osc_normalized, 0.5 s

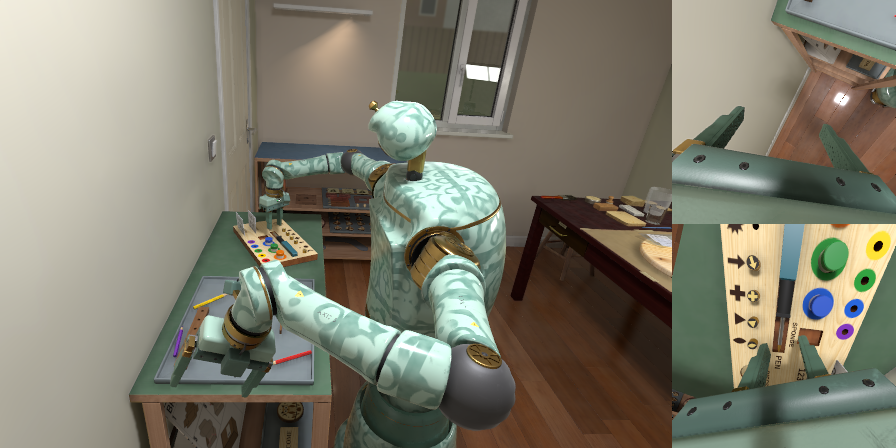R 425 -561 75, 1 -1 -100, 71 70 0, 40. L 486 372 220, 42 -9 -90, -90 -16 -41, 105. Base. Camera 367 873 735, -11 -90 -41, -99 10 6

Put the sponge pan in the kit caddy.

[0.074, 0.736, 0.047, 0.002, 0.003, 0.152, 0.27, 0.000, 0.000, 0.000, 0.000, 0.000, 0.000, -0.91, 0.000, 0.000, 0.000]
